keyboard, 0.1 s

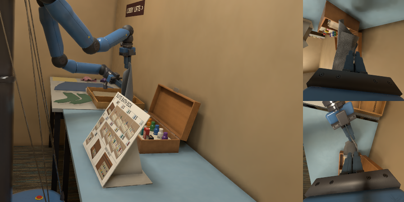R -135 181 1888, 8 99 11, 77 -14 62, 7. L -149 323 1927, 75 37 -55, 59 0 81, 8. Base. Camera 1344, 2 20 98, 99 -11 0

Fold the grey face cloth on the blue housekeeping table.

R> x3 L> a1 f1 x3
